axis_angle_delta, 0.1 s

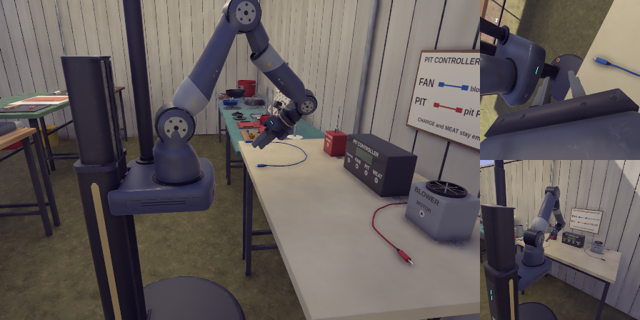R 342 125 120, -63 26 -73, 67 65 -35, 34. Base. Camera 156 -885 438, 11 93 -35, 99 -11 1

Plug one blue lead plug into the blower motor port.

position: 1.2 2.6 -2.0; rotation: 0.23 -0.50 0.84 18.5; gripper: 3.0
base: 0.0 0.0 0.0
